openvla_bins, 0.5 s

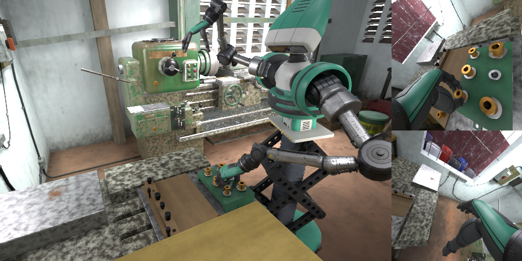R 5 -397 1103, 0 91 41, -99 5 -9, 96, tips 15 -12 123, 21 106 124, 4 106 125, -13 107 122, -28 104 102. L 130 235 925, -4 91 42, 94 17 -29, 17, tips 15 -29 124, 24 -61 126, 7 -61 125, -10 -43 56, -22 -42 51. Base. Camera 683, -1 -91 -42

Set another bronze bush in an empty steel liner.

128 128 128 128 128 128 255 128 128 128 128 128 128 128 128 128 128 128 128 128 128 128 127 118 124 128 128 128 59 128 141 131 129 120 130 128 121 130 128 128 128 128 128 128 128 128 128
